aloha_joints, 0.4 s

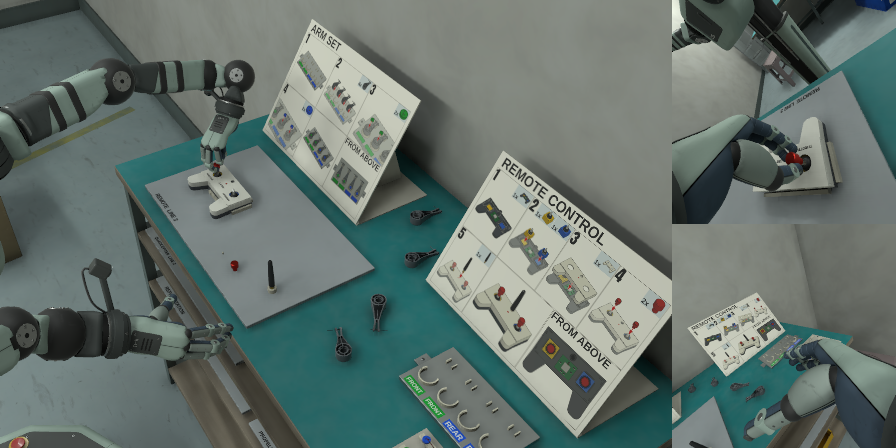R joints 144 58 45 134 28 28 34, 510 -128 263, 41 82 -40, 86 -50 -13, 81, tips 13 -10 103, 18 89 104, 3 90 105, -11 90 102. L joints 102 52 14 34 -45 -104 -112, 436 502 63, 0 -1 -100, 46 89 -1, 11, tips 11 -27 104, 20 -51 106, 5 -50 105, -8 -35 52. Torso joints 686. Base. Camera 715 -875 1099, -1 75 -66, 100 1 0
[1.775, 0.911, 0.241, 0.599, -0.792, -1.823, -1.950, 0.13, 0.011, -0.027, 0.104, 0.020, -0.051, 0.106, 0.005, -0.050, 0.105, -0.008, -0.035, 0.052, 2.515, 1.004, 0.792, 2.345, 0.495, 0.493, 0.598, 1.00, 0.013, -0.010, 0.103, 0.018, 0.089, 0.104, 0.003, 0.090, 0.105, -0.011, 0.090, 0.102, 0.686, 0.000, 0.000, 0.000]

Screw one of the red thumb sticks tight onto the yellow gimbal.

[1.773, 0.892, 0.225, 0.588, -0.781, -1.841, -2.001, 0.15, 0.011, -0.026, 0.104, 0.020, -0.052, 0.106, 0.005, -0.051, 0.105, -0.008, -0.035, 0.052, 2.513, 1.005, 0.792, 2.345, 0.493, 0.494, 0.596, 1.00, 0.013, -0.010, 0.103, 0.018, 0.089, 0.104, 0.003, 0.090, 0.105, -0.011, 0.090, 0.102, 0.687, 0.000, 0.000, 0.000]
